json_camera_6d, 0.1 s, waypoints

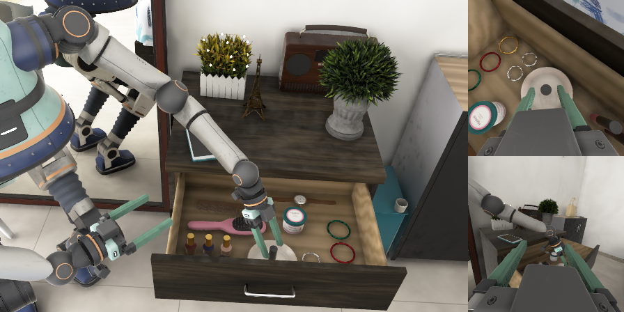R -177 124 1045, 74 -44 51, 67 54 -52, 80. L 104 248 1264, 32 89 33, -70 46 -55, 46. Camera 1572, 5 -73 -68
{"right": {"position": [-0.177, 0.124, 1.045], "rotation": [0.047, -0.722, -0.690, 0.669, 0.536, -0.515], "gripper": 0.080}, "left": {"position": [0.104, 0.248, 1.264], "rotation": [0.636, 0.053, -0.770, -0.700, 0.459, -0.547], "gripper": 0.046}}

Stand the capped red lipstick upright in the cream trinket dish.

{"right": {"position": [-0.176, 0.124, 1.045], "rotation": [0.057, -0.724, -0.687, 0.666, 0.540, -0.515], "gripper": 0.080}, "left": {"position": [0.100, 0.232, 1.258], "rotation": [0.632, 0.049, -0.773, -0.701, 0.463, -0.543], "gripper": 0.046}}
